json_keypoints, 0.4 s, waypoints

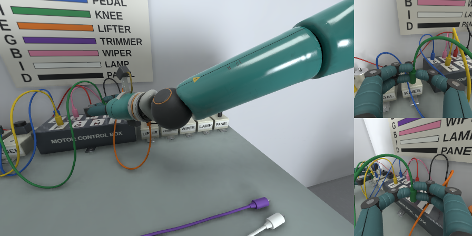R 585 142 934, 66 74 -16, 75 -66 0, 6, tips 0 -13 129, 12 8 131, -12 12 131. L 546 390 902, 99 -5 -12, -6 -99 -9, 6, tips 0 13 129, 12 -8 131, -12 -12 131. Base. Head -7 25. Camera 199 -11 1063, 90 -11 -42, -12 -99 0
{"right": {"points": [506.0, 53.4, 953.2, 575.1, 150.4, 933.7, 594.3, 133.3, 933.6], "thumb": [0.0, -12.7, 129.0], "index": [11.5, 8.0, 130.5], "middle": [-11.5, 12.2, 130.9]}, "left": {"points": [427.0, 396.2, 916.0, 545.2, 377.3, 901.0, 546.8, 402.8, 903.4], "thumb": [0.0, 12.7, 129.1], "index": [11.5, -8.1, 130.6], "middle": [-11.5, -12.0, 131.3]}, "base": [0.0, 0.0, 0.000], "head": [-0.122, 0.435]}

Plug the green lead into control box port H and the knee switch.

{"right": {"points": [532.0, 107.3, 935.6, 617.8, 190.1, 918.8, 630.4, 174.6, 918.7], "thumb": [0.0, 3.5, 118.5], "index": [11.5, -6.3, 122.0], "middle": [-11.5, -2.4, 122.4]}, "left": {"points": [469.1, 385.4, 904.8, 588.2, 382.4, 887.8, 587.1, 402.3, 888.1], "thumb": [0.0, -3.7, 118.5], "index": [11.5, 6.3, 122.0], "middle": [-11.5, 3.4, 122.7]}, "head": [-0.120, 0.436]}
